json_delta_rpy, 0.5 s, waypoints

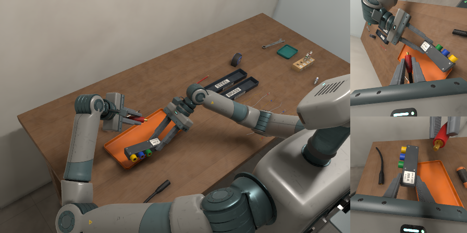R 547 110 908, -6 73 -68, 99 -5 -13, 45. L 610 160 1021, 7 -71 -70, -68 48 -56, 20. Camera -80 580 1920, 51 -45 -73, -57 -82 10

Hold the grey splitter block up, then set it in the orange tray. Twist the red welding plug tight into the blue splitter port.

{"right": {"position": {"x": 25.2, "y": -8.8, "z": 3.6}, "rotation": {"roll": 4.3, "pitch": 8.4, "yaw": -5.3}, "grip": 0.27}, "left": {"position": {"x": 0.6, "y": 7.6, "z": 6.8}, "rotation": {"roll": 12.6, "pitch": -27.1, "yaw": -16.5}, "grip": 0.00}}
